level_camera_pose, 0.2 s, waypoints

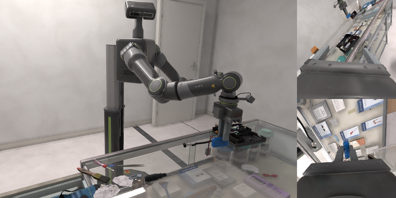R 294 330 723, 0 100 0, 27 0 -96, 19. L 508 290 1360, -17 26 -95, -75 59 30, 110. Camera 478, 1 26 96, 100 -4 0
R574582431500600500527500404019 L627573590483526405425559530110

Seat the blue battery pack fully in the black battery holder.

R574582431500600500527500404012 L626572576479516404428564526110
